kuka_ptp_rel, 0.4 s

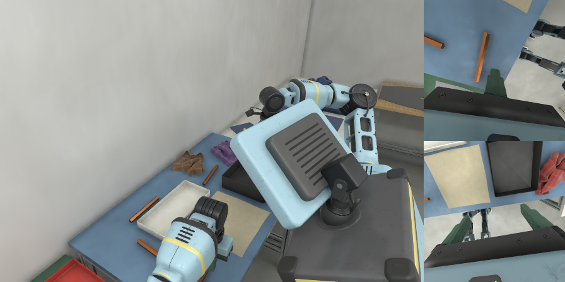R joints 16 130 36 110 132 -90 39, 407 -320 257, 0 0 -100, 0 -100 0, 110. L joints 128 32 -83 119 101 -96 2, 408 102 97, 0 1 -100, -100 -7 0, 0. Torso joints 357. Base. Camera 150 559 821, 42 -76 -50, -88 -48 -1

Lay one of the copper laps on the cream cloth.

L: PTP_REL {A1 -2.19, A2 0.12, A3 -1.25, A4 -3.30, A5 -3.10, A6 0.68, A7 -5.66}
L: GRIP(40.0)
